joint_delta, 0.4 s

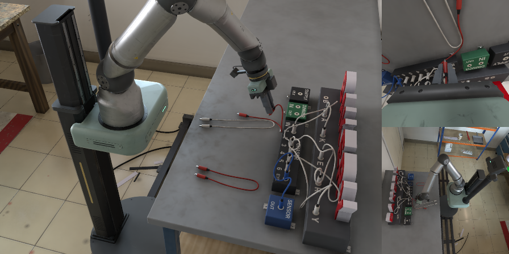R joints 19 35 51 123 -77 40 99, 509 146 924, 38 -8 -92, 20 98 0, 11. Torso joints 531. Base. Camera 589 -947 1764, -24 72 -65, 96 28 -4

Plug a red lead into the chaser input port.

R390518427475342591746490 B500500500
